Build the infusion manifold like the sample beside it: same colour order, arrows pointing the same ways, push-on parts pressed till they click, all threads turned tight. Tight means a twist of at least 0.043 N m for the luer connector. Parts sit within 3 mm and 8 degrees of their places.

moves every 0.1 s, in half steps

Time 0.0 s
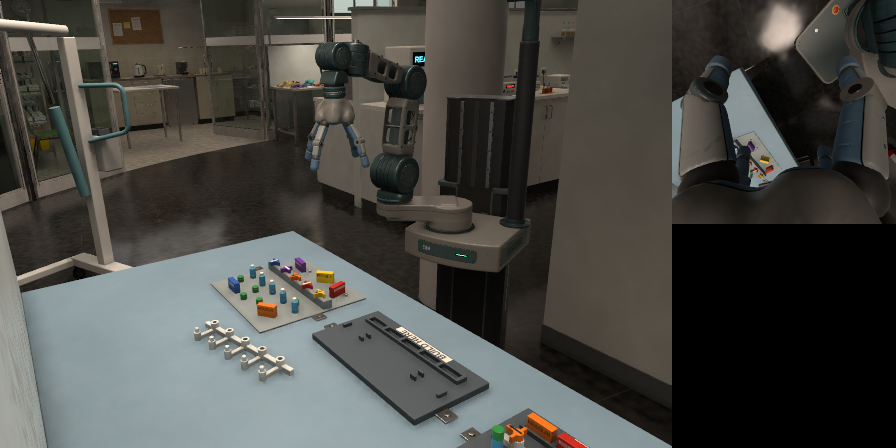C519 R495571600500600500581500442160t500407658i593500658m500593658r407500658e546527646

hold
B500500502
B500500507
B500500515
B501500523
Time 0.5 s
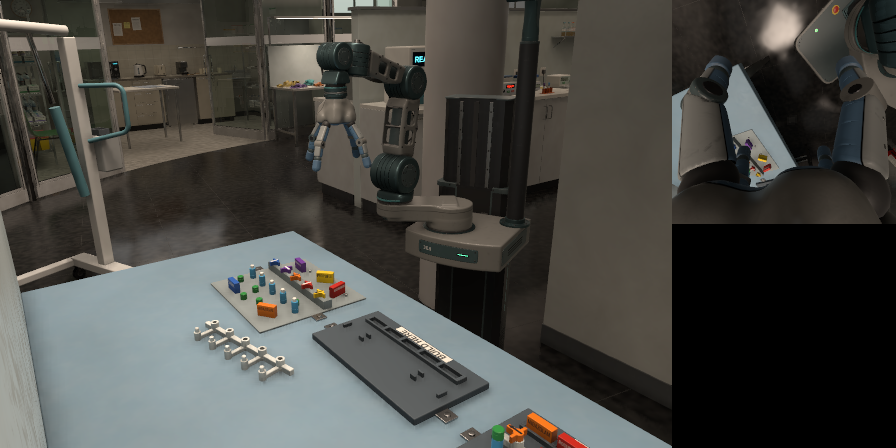C519 R496571597500600500583500444160t500407658i593500658m500593658r407500658e546527645

B501500530
B501500536
R502500499 B501500542
B501500548
B501500554
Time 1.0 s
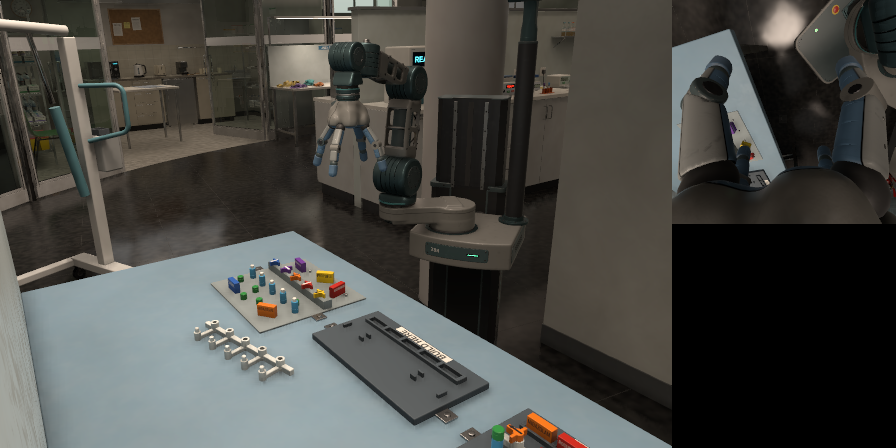C519 R505571583500600500591500458160t500407658i593500658m500593658r407500658e546527639

B501500559
B501500564
R499500498 B501500568
B502500572
B502500576
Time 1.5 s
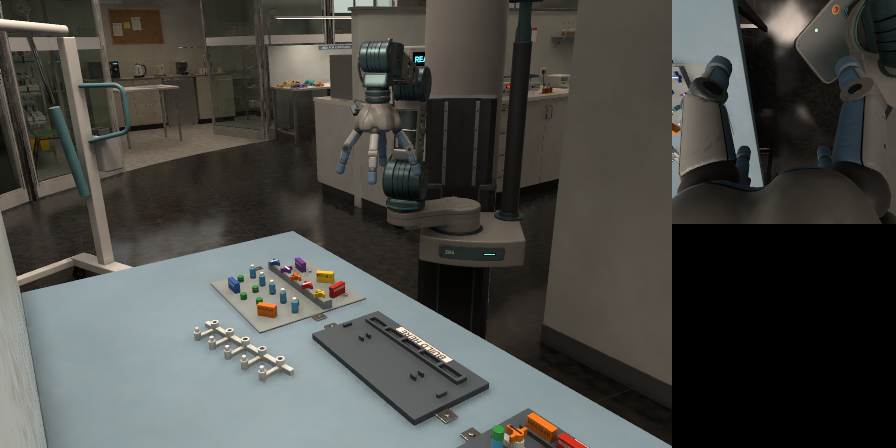C519 R523571563500600500598500482160t500407658i593500658m500593658r407500658e549527628

R502500499 B502500579
B501500581
B502500583
B502500584
B502500584
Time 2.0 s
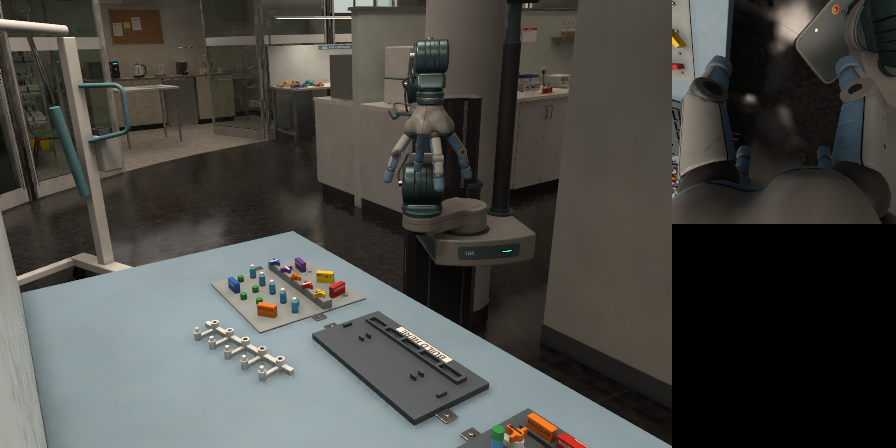C519 R552571546500600500599500514160t500407658i593500658m500593658r407500658e556527616

B502500583
B502500583
B501500581
B501500579
B502500576
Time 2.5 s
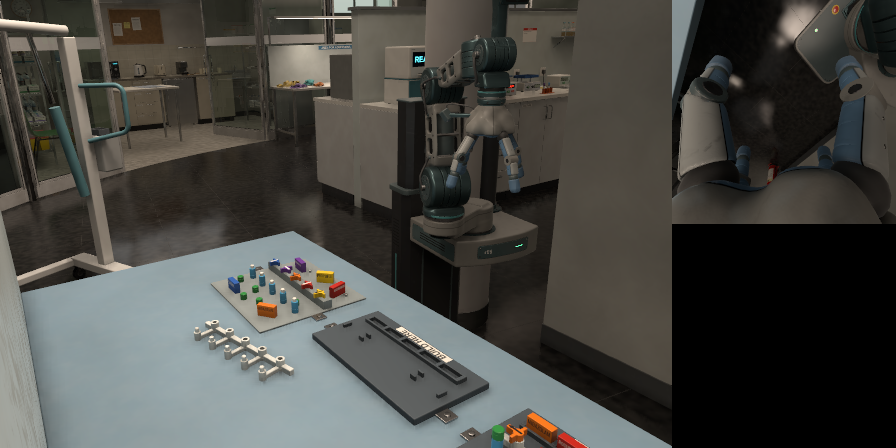C519 R583571539500600500590500543160t500407658i593500658m500593658r407500658e566527607

B502500573
B502500569
B501500564
B501500559
B501500553
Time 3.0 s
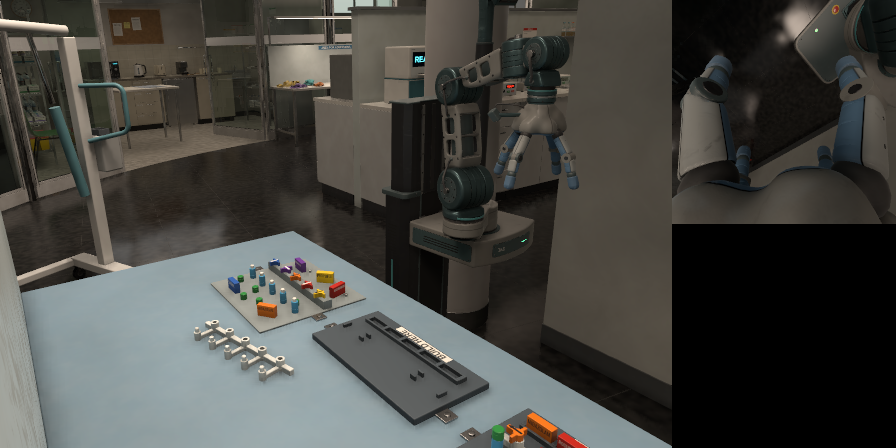C519 R609571540500600500577500564160t500407658i593500658m500593658r407500658e576527602

B501500547
R498500499 B501500541
B501500535
B501500528
B501500521
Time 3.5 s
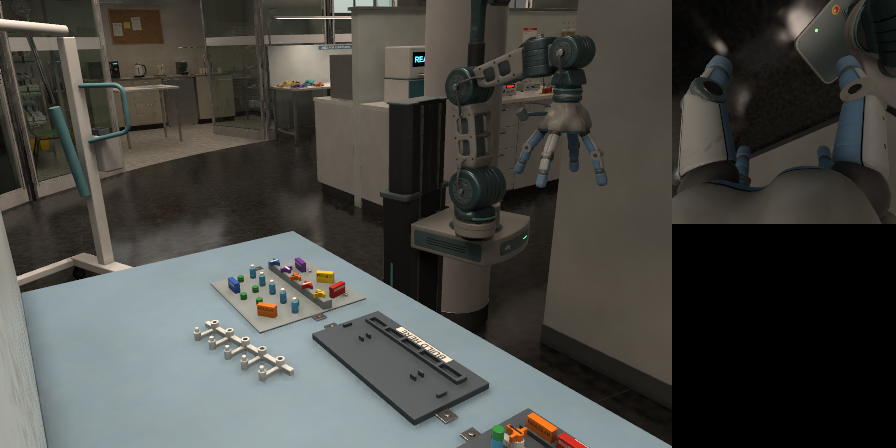C519 R623571544500600500567500574160t500407658i593500658m500593658r407500658e582527600

B500500514
B500500507
R498500501 B501500500
B502500494
B504500488
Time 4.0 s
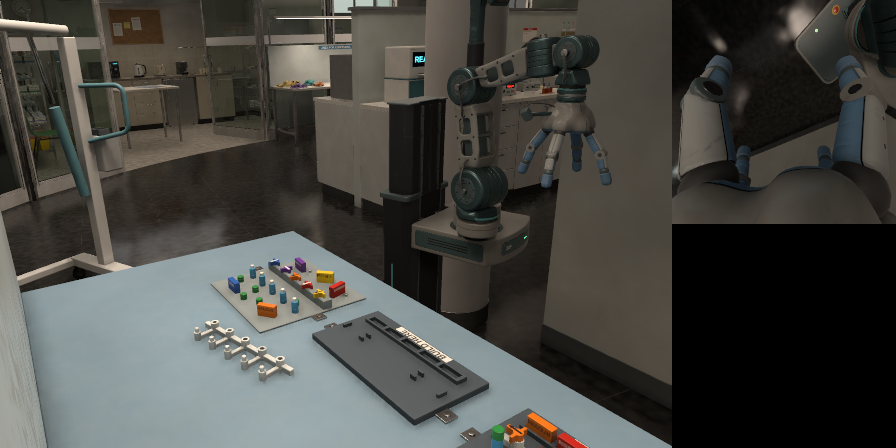C519 R624571544500600500566500575160t500407658i593500658m500593658r407500658e583527600

B506500481
B508500475
B510500470
B512500465
R499500498 B514500460
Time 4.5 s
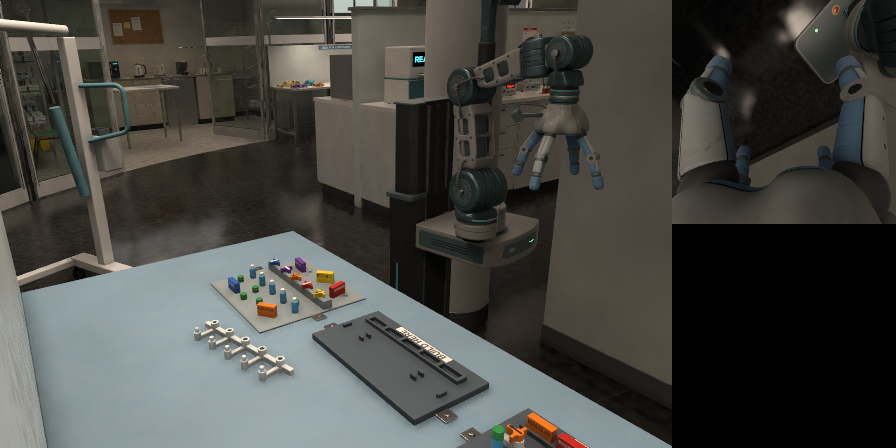C519 R617571537500600500574500567160t500407658i593500658m500593658r407500658e583527597

B515499455
B517499450
B519499446
R500500500 B520499443
B521499438
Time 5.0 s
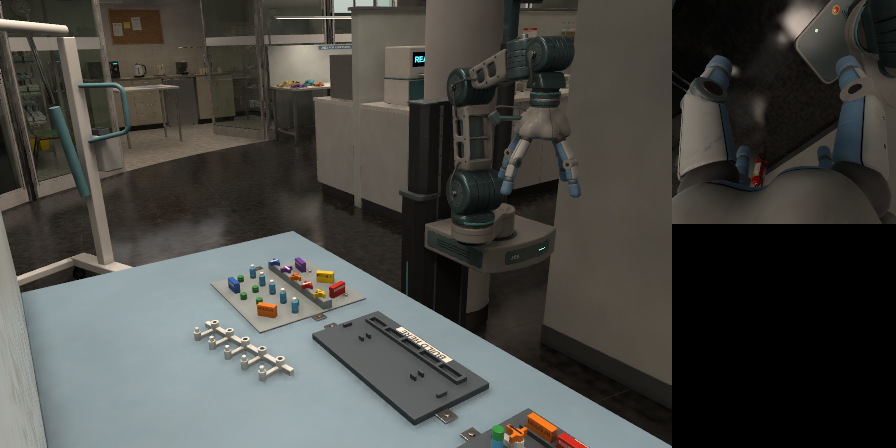C519 R602571526500600500586500550160t500407658i593500658m500593658r407500658e581527592

B523499433
B524498430
B525498427
B526498425
B527498423
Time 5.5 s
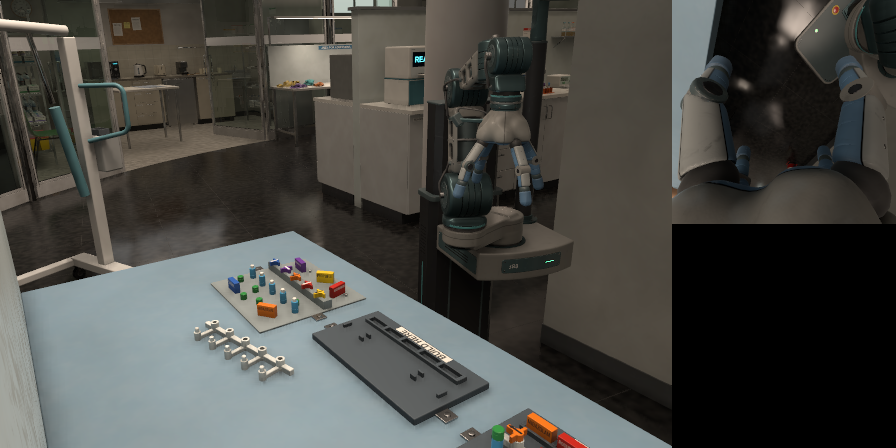C519 R579571516500600500597500525160t500407658i593500658m500593658r407500658e577527586

B528498420
R498500501 B528498418
B529498417
B529498416
B529497416
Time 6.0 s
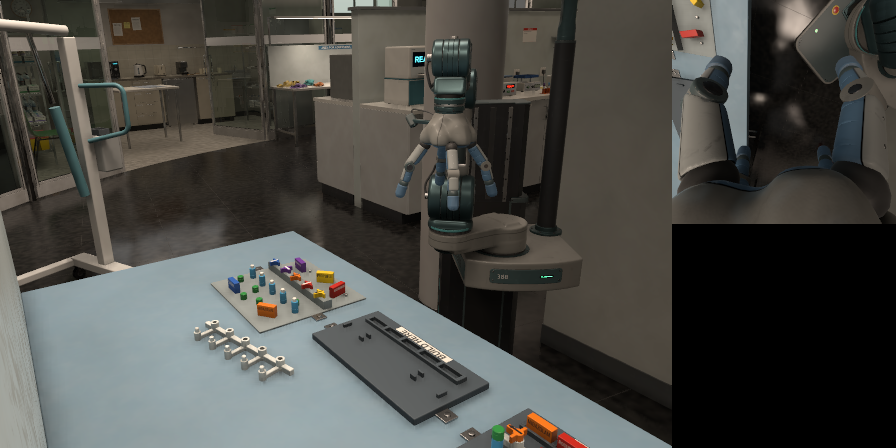C519 R553571513500600500600500496160t500407658i593500658m500593658r407500658e570527580

B529497415
B529497417
B529497419
B528497420
B527497422
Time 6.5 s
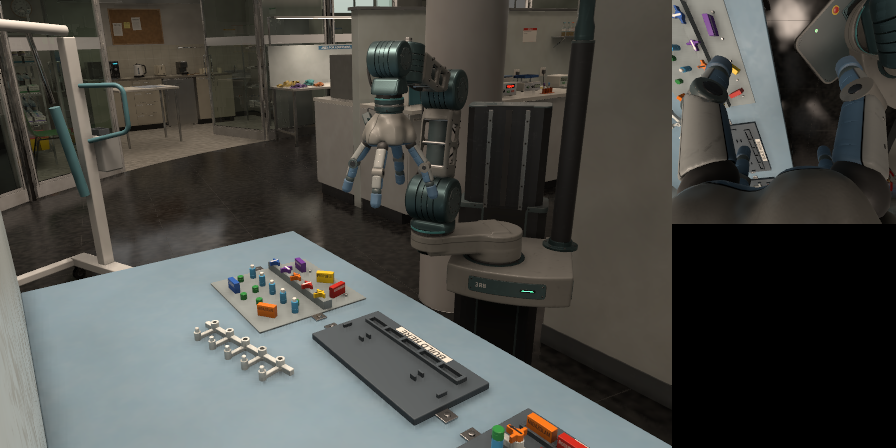C519 R521571520500600500592500461160t500407658i593500658m500593658r407500658e562527577

B527498424
B526498426
B525498427
B524498429
B523498433
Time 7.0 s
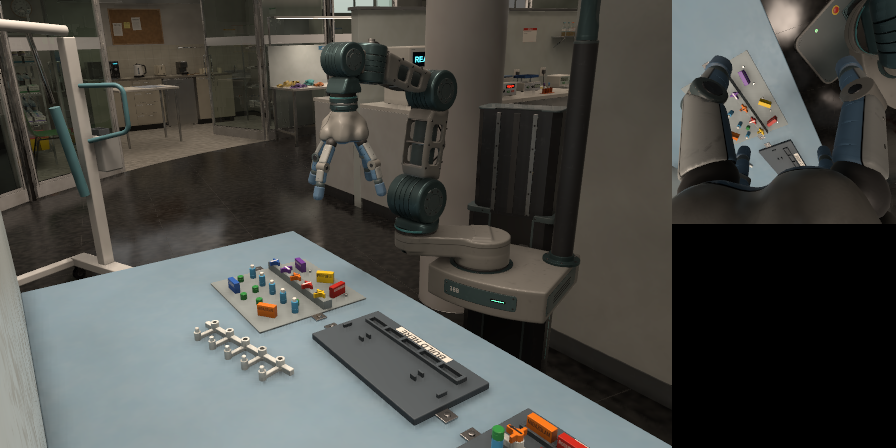C519 R501571532500600500579500439160t500407658i593500658m500593658r407500658e554527576

B522498437
B520498441
B519498446
B517498450
B516498455
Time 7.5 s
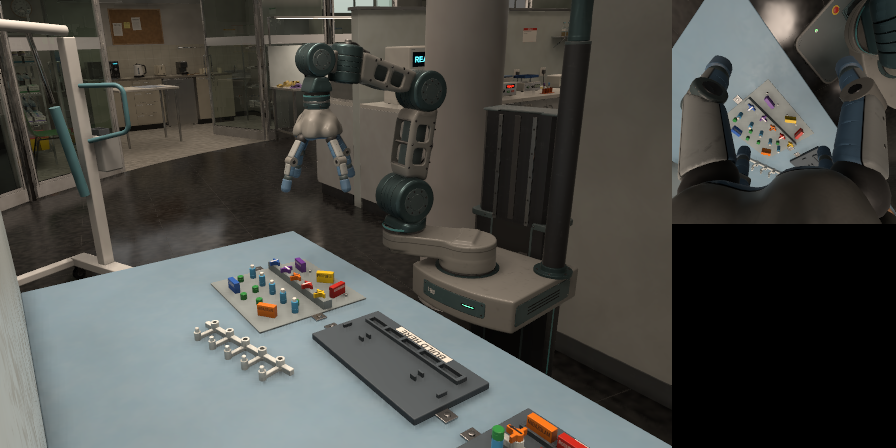C519 R485572547500600500563500422160t500407658i593500658m500593658r407500658e548527577

B514498460
B512499465
R501498498 B510499470
B508499474
R499500498 B506499479
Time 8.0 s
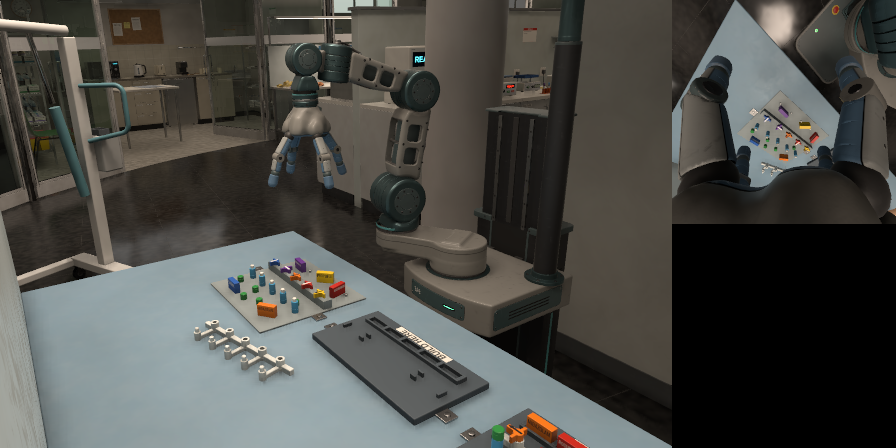C519 R479571555500600500553500415160t500407658i593500658m500593658r407500658e544527579

B504499485
B502499491
hold
hold
hold
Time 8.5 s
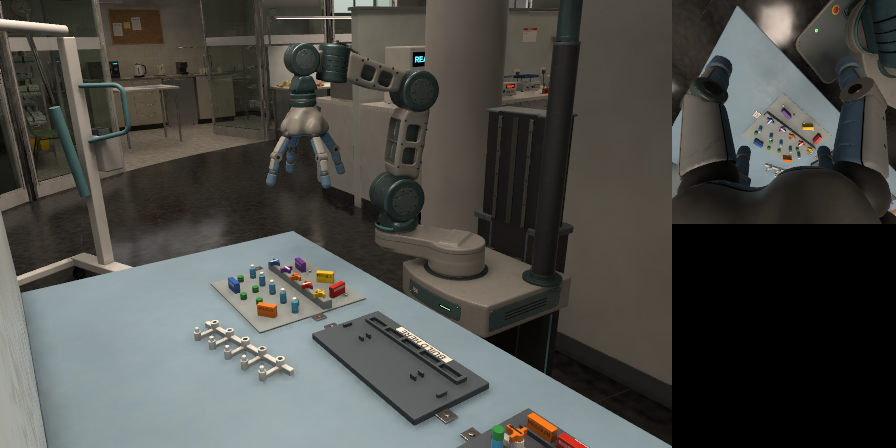C519 R478571557500600500551500414160t500407658i593500658m500593658r407500658e543527579

hold
R495504478500496500500t500509500i491500500m500491500r509500500 B500500500
R490508455500492500500t500512500i488500500m500488500r512500500
R485512429500488500500t500511500i489500500m500489500r511500500
R483514415500484500500t500511499i490500499m500490499r510500499
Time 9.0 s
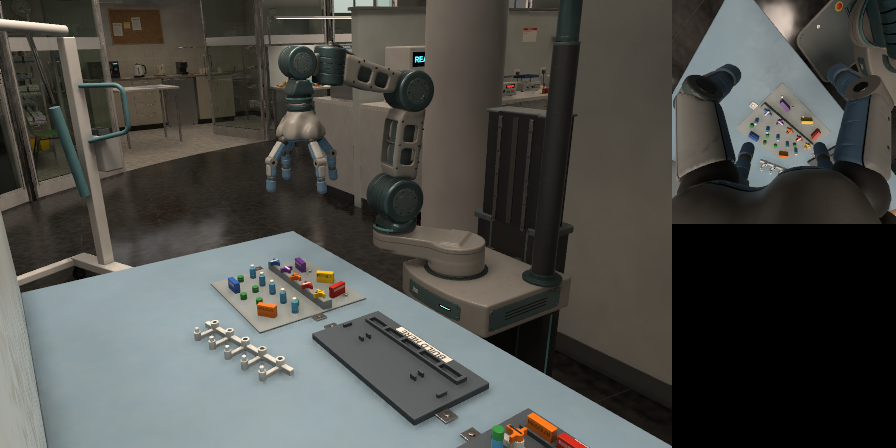C519 R476573546500600500557500418143t500420658i581500658m500581658r419500658e540526577

R478516402500478500500t500511500i489500500m500490500r510500500
R478518394500474500500t500511500i489500500m500489500r511500500
R477518392500472500500t500512500i489500500m500489500r511500500
R477518392498470501500t500511500i489500500m500489500r511500500
R478518394498468501500t500511500i489500500m500489500r511500500
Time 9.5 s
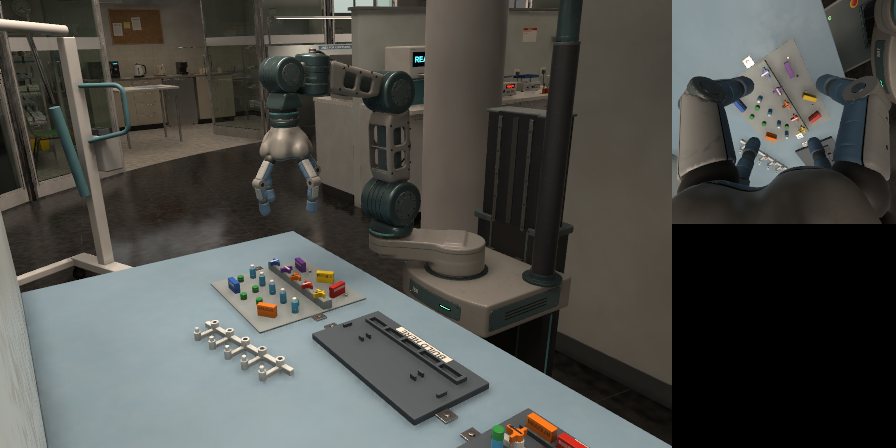C519 R470578519500600500575500434108t500438658i565500658m500565658r435500658e527526564

R478518394498466501500t500512500i489500500m500489500r511500500
R478518394498464501500t500512500i489500500m500489500r511500500
R477518392498464501500t500512500i488500500m500488500r512500500
R477518392498464501500t500512500i488500500m500488500r512500500
R477520392498464501500t500512500i488500500m500488500r512500500
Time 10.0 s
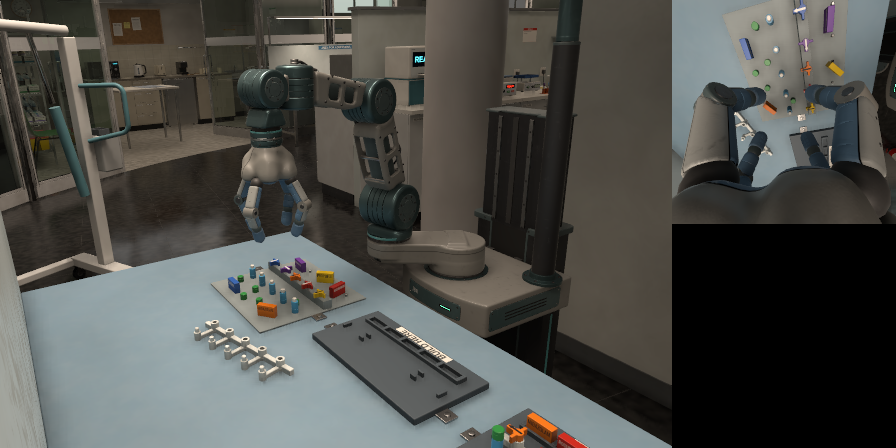C519 R465582493500600500591500459075t500455658i549500658m500550658r450500658e514529544

R476520394498466501500t500513500i487500500m500487500r513500500
R476520394498468501500t500513500i487500500m500487500r513500500
R476524394501468502500t500511500i487500500m500487500r513500500
R479532396501470502500t500506500i488500500m500487500r513500500
R478544402498474501500t500505498i492500497m500492497r508500497
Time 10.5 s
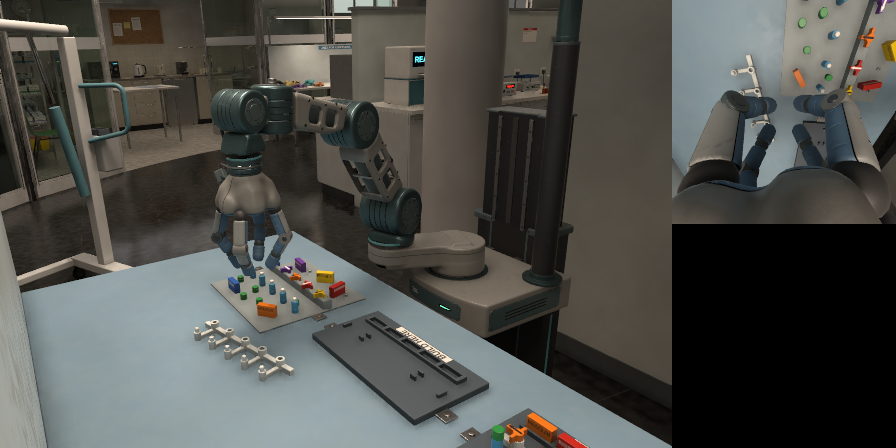C519 R458589463500600501599500490036t500474658i529500658m500529658r471500658e503537520

R481554412498476501500t500515493i478500490m500478490r522500490
R486562433498480501500t500505498i493500497m500493497r507500497
R489566457499486502500t500508497i486500495m500486495r514500495
R494554481498492501500t500491504i509500505m500509505r491500505e490520495
R498538494498496501500r491500505
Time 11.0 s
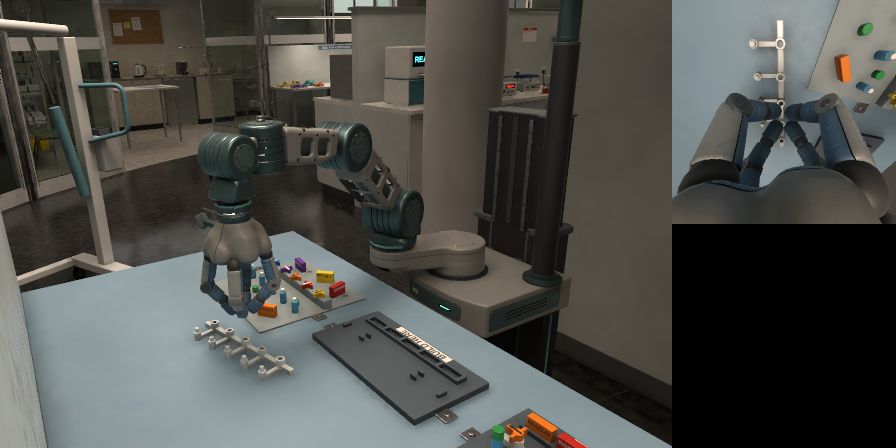C519 R456603450500600501600500504014t500482654i515500653m500515653r485500653e499546507

R498522501t500492503
R501512502
hold
R499502502
R500502500
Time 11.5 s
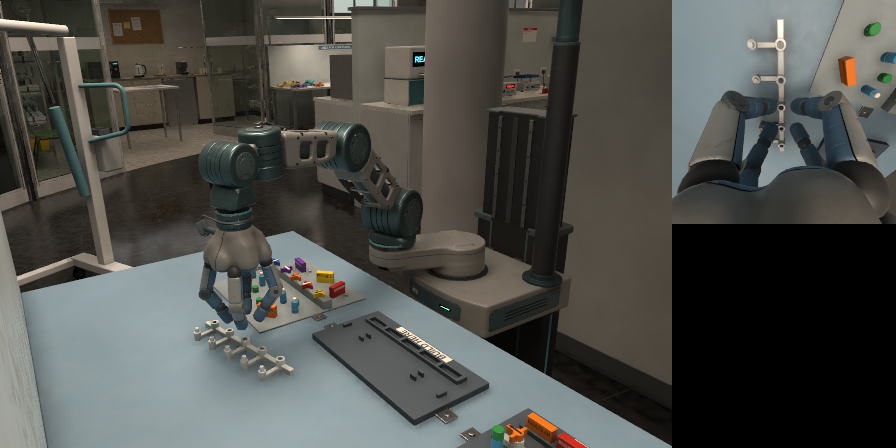C519 R455607450500600500600500504032t500474657i525500657m500525657r475500657e499547508

hold
hold
hold
R497520497
R492540494
R494552495500502500500
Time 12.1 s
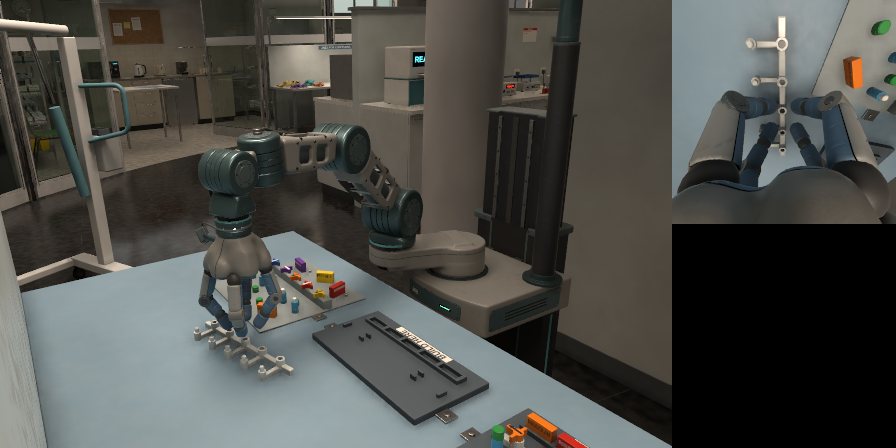C519 R455611449500600500600500504032t500474657i525500657m500525657r475500657e498548507

R498552499
R498542501
R498530501
R500520500
R500520500t500504500i496500500m500496500r504500500
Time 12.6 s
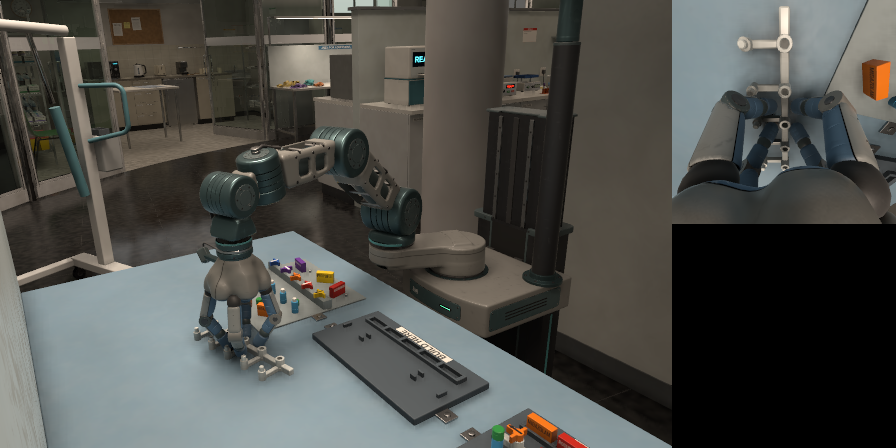C519 R454619449500600499600500503032t500475657i525500657m500525657r475500657e497549507

R500520500
Rt500504500r505500500
Rt500504500i496500500m500496500r505500500
Rt500504500m500496500
Rt500504500i496500500m500496500r505500500
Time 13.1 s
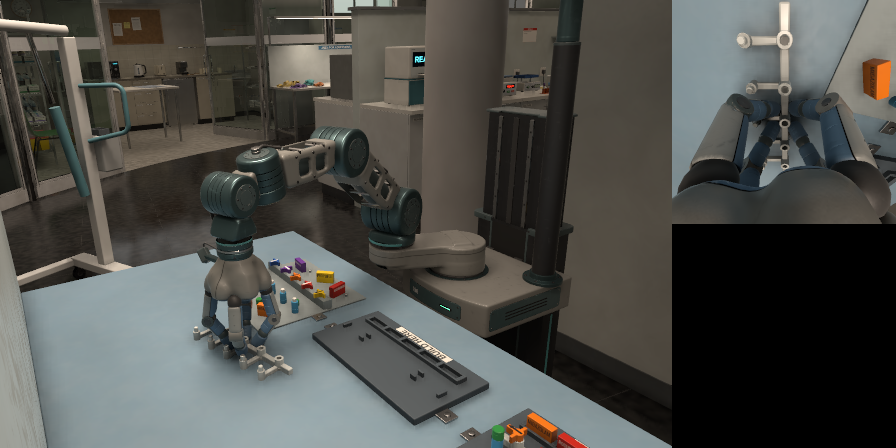C519 R455619449500600499600500503022t500480657i521500657m500522657r480500657e497549507

Rt500504500i496500500m500496500r505500500
Rt500504500m500496500r505500500
Rt500505497i492500496m500492496r509500495
Rt500517490i473500484m500473484r528500483
Rt500528480i459500468m500459468r542500467
Rt500529479i457500464m500457464r544500463
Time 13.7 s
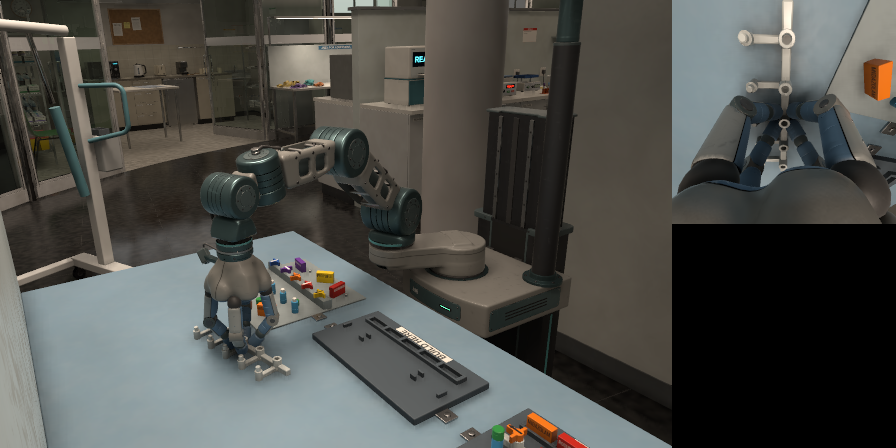C519 R454619449500600499600500503012t500485655i517500655m500516655r484500656e497549507

Ri458500465m500459465
Ri459500466r542500464
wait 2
Rt500515491i477500486m500477486r524500485
Rt500500501i500500501m500500501r500500501
Rt500498500i502500500m500502500r498500500
Rt500496500i504500500m500504500r496500500
Rt500492500i508500500m500508500r492500500
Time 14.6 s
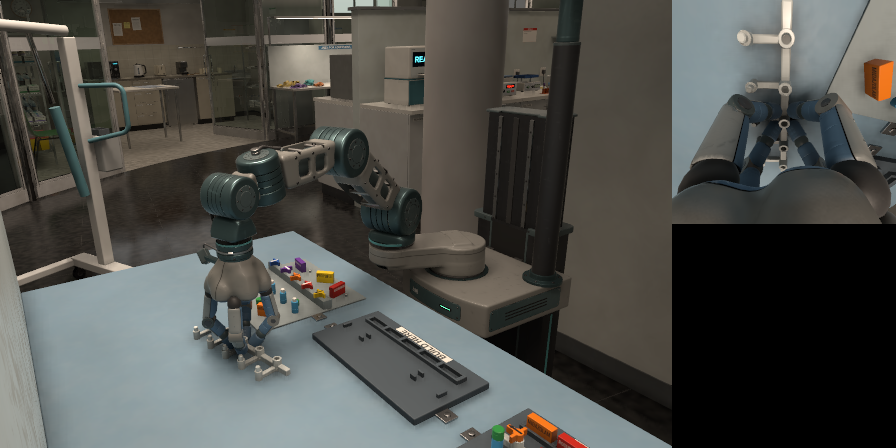C519 R454620449500600499600500503016t500483655i519500655m500518655r483500655e497549507

Rt500489502i511500502m500511502r489500502
Rt500487503i513500503m500513503r487500503
Rt500487504i513500504m500513504r487500504
R501512502t500488504i512500504m500512504r488500504
R500506500t500497501i502500501m500502501r499500501
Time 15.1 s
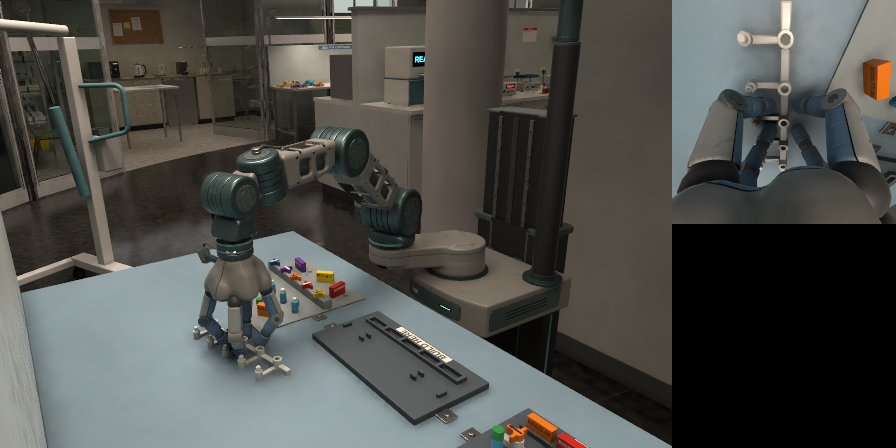C519 R455619449500600499600501503037t500472657i529500656m500528656r472500657e497549507

R500492500t500508497i488500496m500488496r513500495
R498474501t500517492i475500488m500475488r526500487
R501450502t500525487i464500478m500464478r536500477
R500434500t500520488i470500479m500470479r530500479
R500440500t500491505i509500506m500507505r491500506
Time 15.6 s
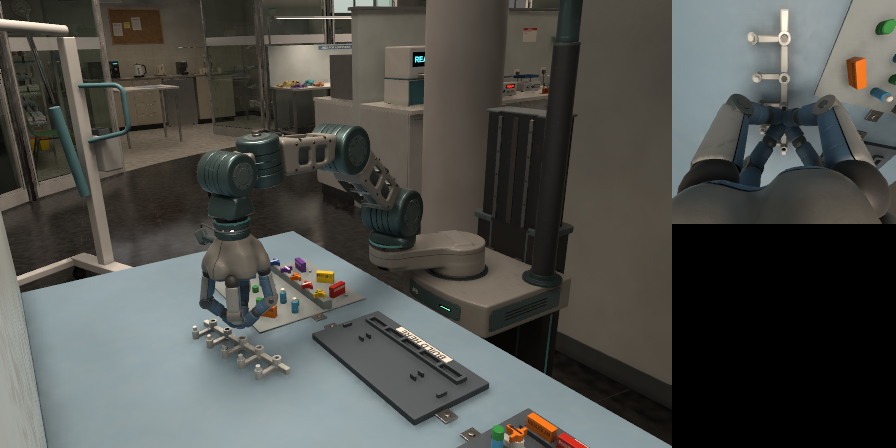C519 R454610449500600499600500503003t500489649i509500648m500510649r492500648e498548507

R500460500t500486508i517500509m500515508r482500509
Ri516500509
R500500500r489500505
R500506500m500504502e503494497
Rm500502501
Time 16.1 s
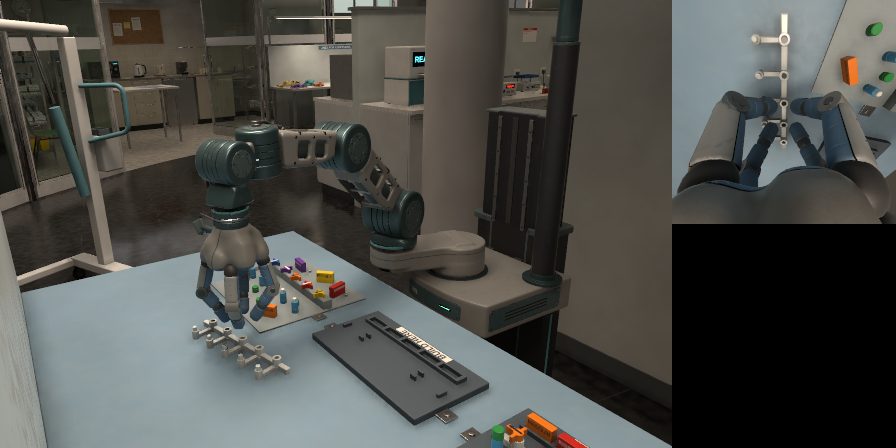C519 R454606449500600500600500503031t500475657i525500657m500524657r475500657e498546506

R500502500
hold
hold
hold
R484508515
R468514531
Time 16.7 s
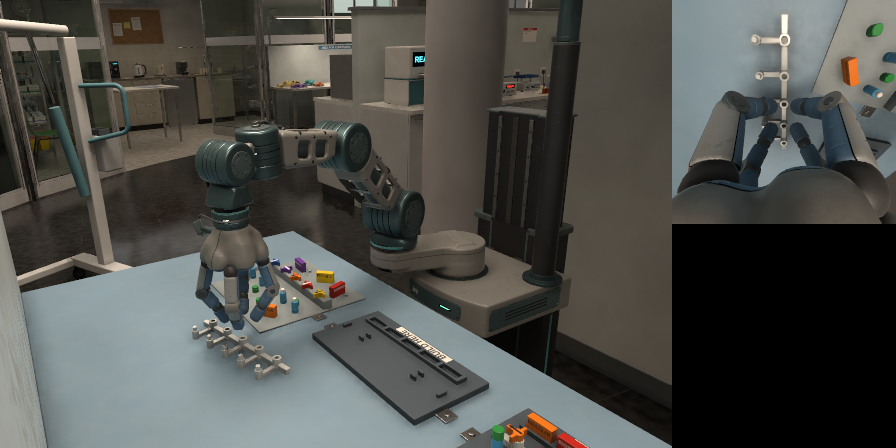C519 R454606449500600500600500503031t500475657i525500657m500525657r475500657e498546507

R458522540500502500500
R461528537
R472542525500502500500
R482550516
R494546506
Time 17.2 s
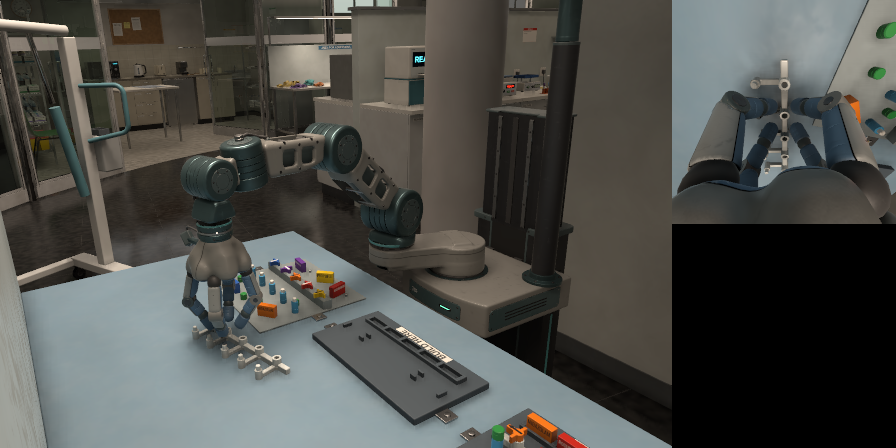C519 R445615458500600500600500502031t500475657i525500658m500525657r475500657e494548511

R499536502
R500524500
R500520500t500504500i495500500m500495500
Ri496500500m500496500
Rt500504500m500496500
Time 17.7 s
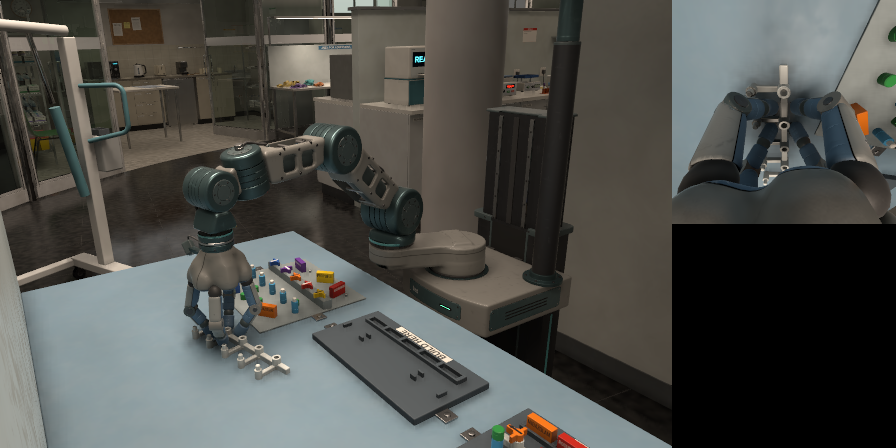C519 R445619458500600499600500501026t500478657i524500657m500523657r474500657e494548511

Rt500504500i496500500m500496500
Rt500504500i496500500m500496500
Rt500504500i496500500m500496500
Rt500504500i496500500m500496500
Rt500499500i496500500m500501500
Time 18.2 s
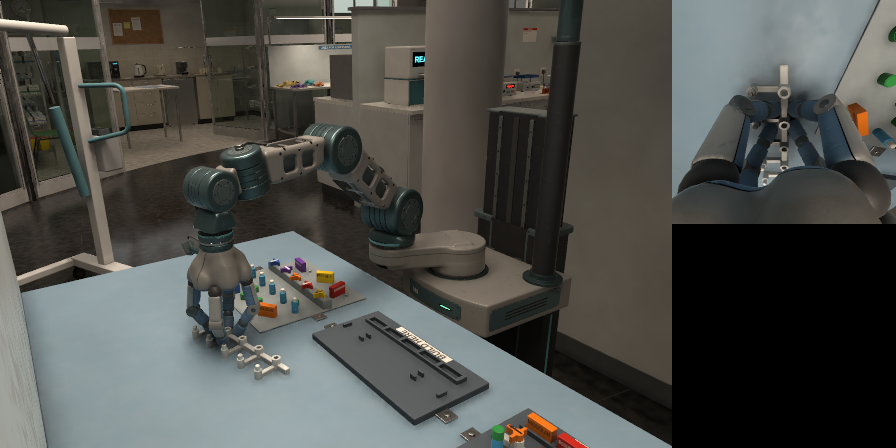C519 R445619458500600499600500502019t500482658i520500657m500520657r474500657e494548511

Rt500506497i491500496m500491496r510500496
Rt500518489i473500483m500472483r529500484
Rt500529481i459500468m500458468r543500470
Rt500530479i457500465m500458465r542500467
Ri459500465
Ri459500466m500460466r540500469
hold
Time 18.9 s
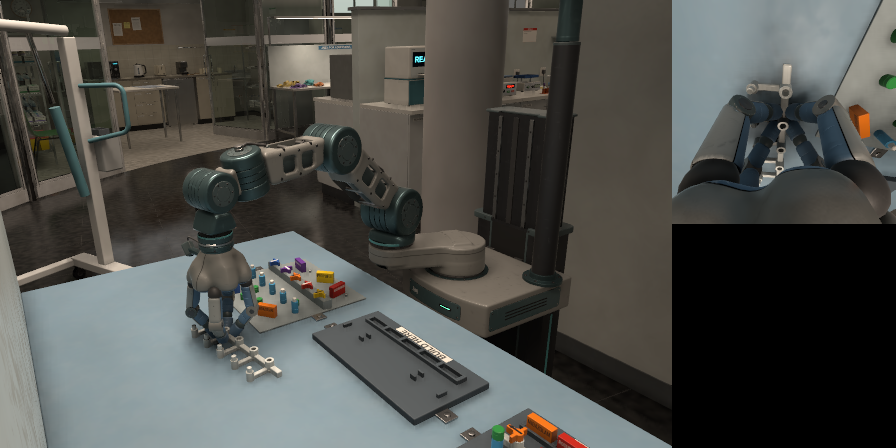C519 R444620458499600499600501501011t500484655i515500655m500515655r481500654e494548511

hold
Rt500516492i477500486m500477486r522500487
Rt500499500i501500500m500499500r499500500
Rt500498500i502500500m500502500r498500500
Rt500496500i504500500m500504500r497500500
Rt500493501i507500501m500508501r494500501
Rt500490502i510500502m500511502r491500502
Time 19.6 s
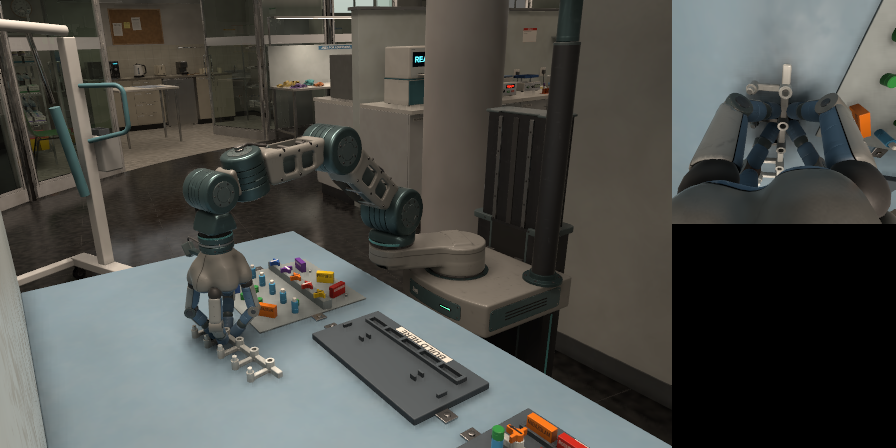C519 R445620458499600499600501502017t500481654i518500654m500517654r478500654e494549511

Rt500489503i512500503m500513503r489500503
Rt500488504i512500504m500514504r488500504
R500512500t500489504i512500504m500513504r488500504
R500504500t500496502i503500502m500503502r497500502
R498492501t500506498i490500497m500489497r510500497
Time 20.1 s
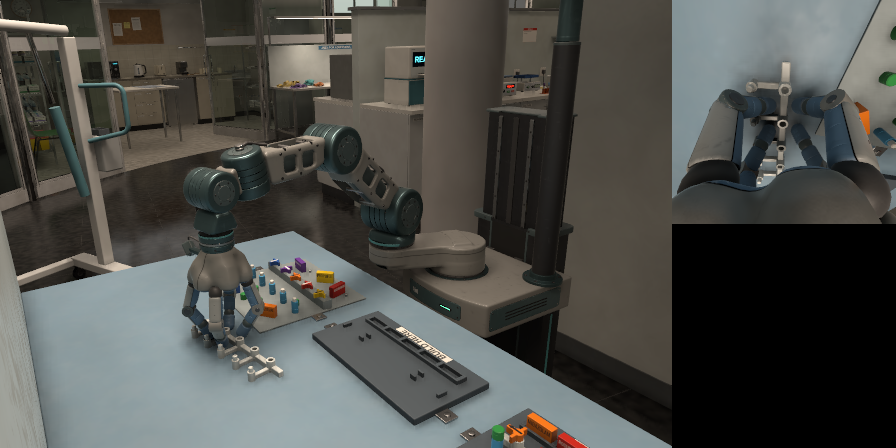C519 R445619458500600499600501502036t500473657i527500656m500528656r470500657e494548511

R498474501t500514494i478500490m500477490r523500490
R500450500t500523488i466500480m500466480r535500480
R502432499t500519490i472500482m500472482r529500482
R500440500t500488507i516500508m500516508r485500508
R500462500r484500509
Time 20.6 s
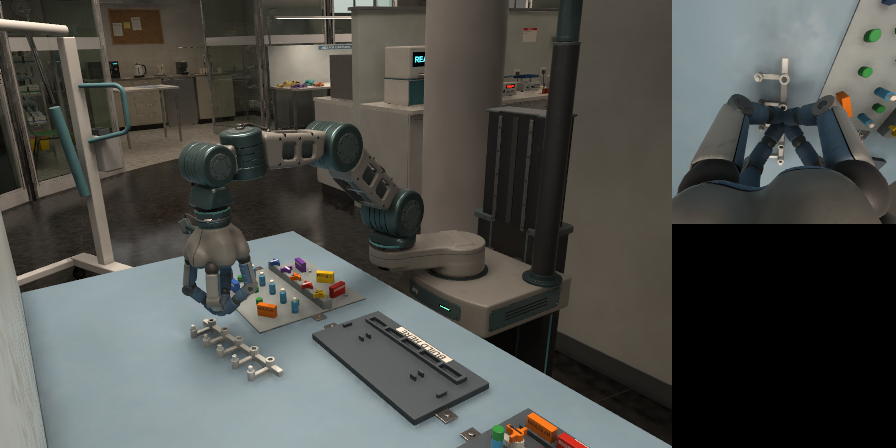C519 R445607458500600499600500502005t500487652i510500650m500511651r489500650e494547511

R500484500
R500500500
R500506500
hold
hold
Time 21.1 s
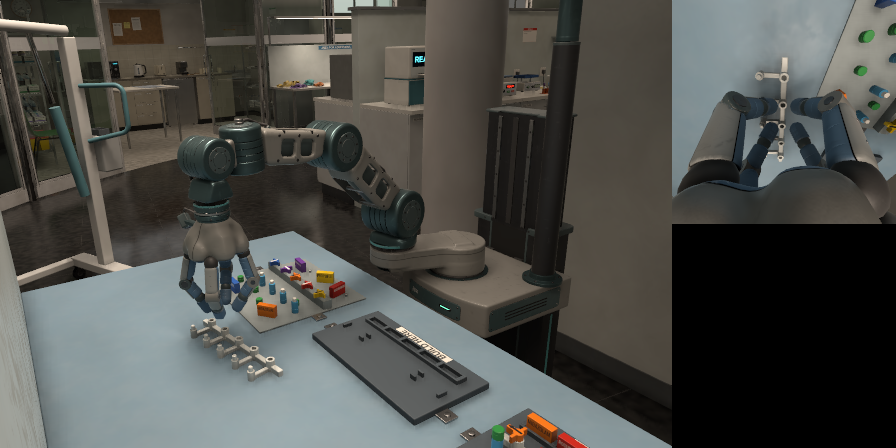C519 R445606458500600500600500501031t500475658i525500657m500525657r475500657e494547510

hold
R514508483500502500500
R526518469500504500500
R532528461500506500500
R527534467500508500500
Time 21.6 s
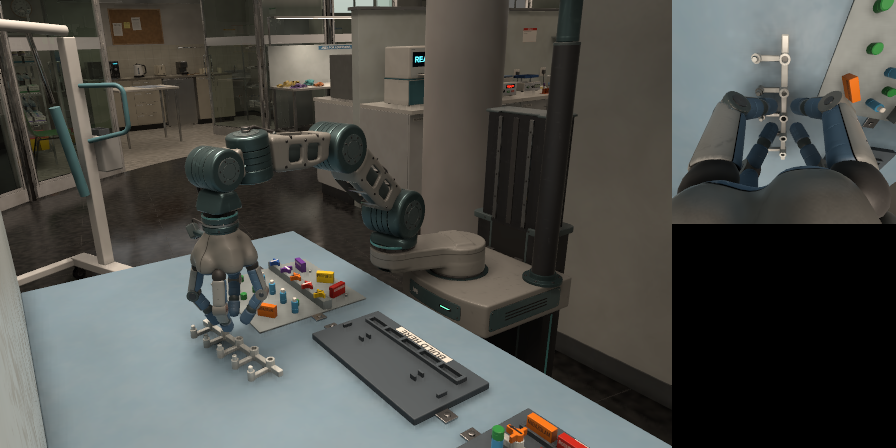C519 R450610452500600500600500498032t500475658i525500657m500525657r475500657e496547508

R518544478
R510550486500502500500
R503544497
R500532500
R500520500
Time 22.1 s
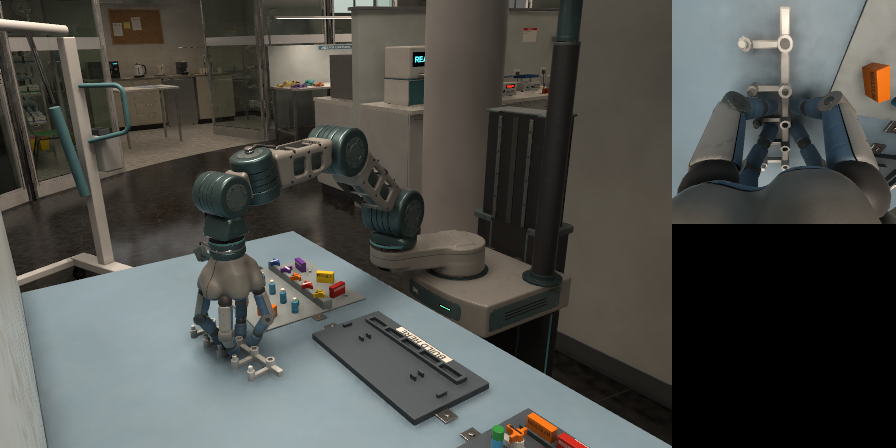C519 R452619450500600499600500496031t500475657i525500657m500525657r475500657e497548506

R500520500t500505500i496500500m500495500r505500500
R500520500502500499500m500496500
Rm500495500
R498522501t500505500i496500500m500496500r505500500
Ri496500500m500496500
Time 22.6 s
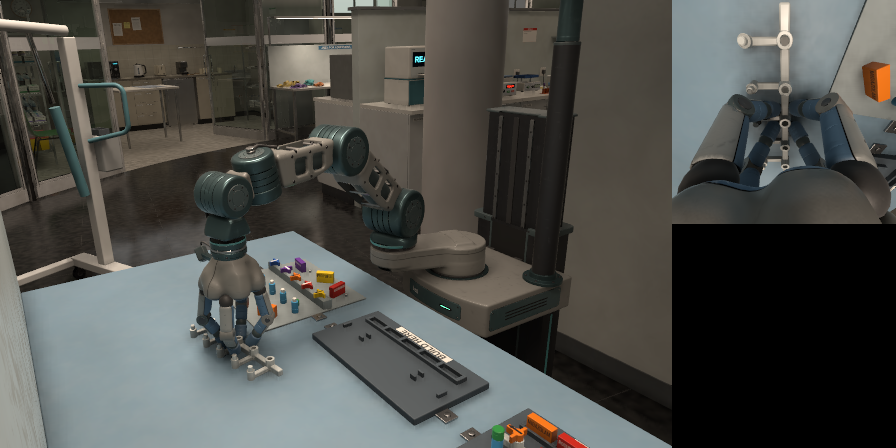C519 R452619450500600500600500496023t500481657i522500657m500523657r479500657e497548506

Rt500505500i496500500m500496500r505500500
Rt500503500i501500500m500495500r501500500
Rt500506497i490500496m500490496r510500495
Rt500518489i472500483m500472483r529500482
Rt500528480i458500468m500459468r542500467
Rt500530478i456500464m500458464r543500463
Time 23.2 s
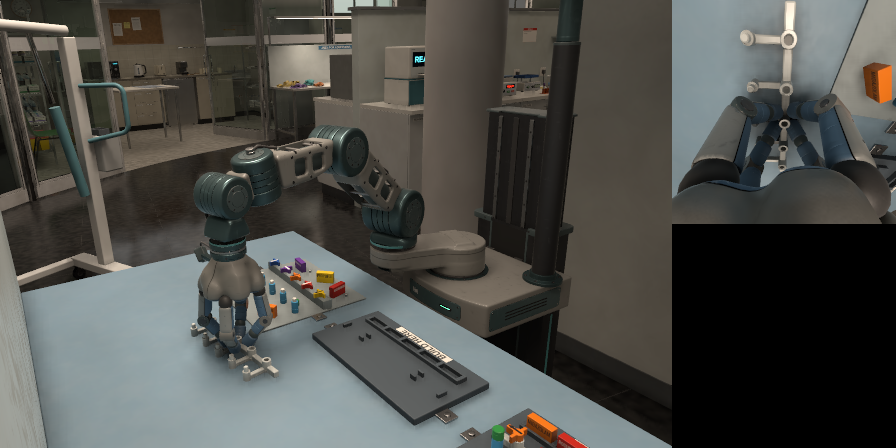C519 R452619450499600500600501496012t500486655i518500655m500516655r484500655e497548505

Rm500459465r542500464
Rt500528480m500460466
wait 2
Rt500515491i476500486m500477486r524500485
Rt500501500i501500500m500500501r499500500
Rt500498500i502500500m500502500r498500500
Rt500496500i504500500m500504500r496500500
Rt500491501i508500501m500508501r493500501
Rt500488502i511500502m500511502r489500502
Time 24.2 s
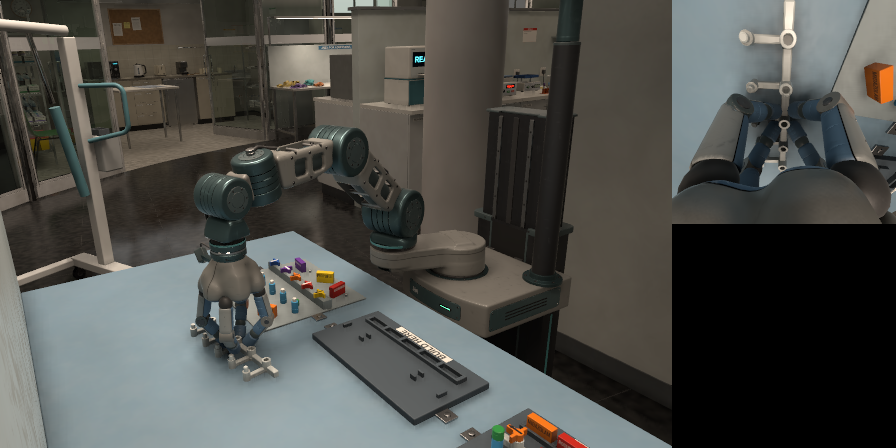C519 R452620450499600500600501496018t500482654i520500654m500519654r482500654e497548505

Rt500486503i513500503m500514503r487500503
Rt500486504i514500504m500514504r486500504
R499512502t500487504i513500504m500514504r488500504
R499506502t500496501i503500501m500503501r498500501
R498494501t500508497i486500495m500486495r514500495
